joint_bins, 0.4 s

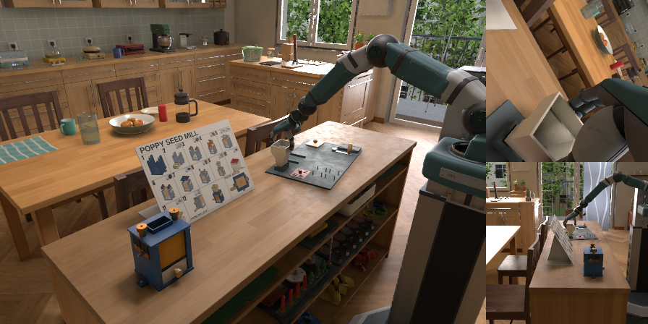R joints 98 61 75 5 -23, -36 -702 919, -24 -4 -97, 18 -98 0, 67, tips 15 7 124, 24 89 126, 6 89 125. Torso joints 739. Base. Camera 1105 105 1474, -67 -61 -42, -68 74 1

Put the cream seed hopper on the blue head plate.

128 92 136 156 128 138 128 128 128 128 128 128 128 128 128 128 128 128 128
